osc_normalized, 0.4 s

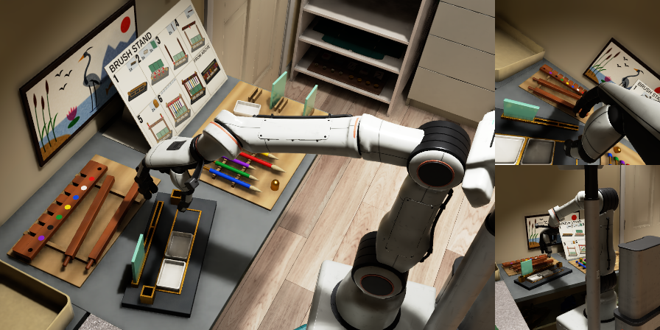R 579 -32 1047, 3 3 -100, 97 -23 2, 66, tips 21 23 177, 34 110 178, 9 110 178, -14 58 93, -30 55 84. Base. Camera 221 838 2159, 13 -67 -73, -96 -26 7

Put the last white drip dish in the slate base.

[-0.068, -0.578, -0.032, -0.001, 0.014, -0.383, 0.03, 0.000, 0.000, 0.000, 0.000, 0.000, 0.000, 0.000, 0.000, 0.000, 0.000, 0.000, 0.000, 0.000, 0.000, 0.000, 0.000, 0.000, 0.000]
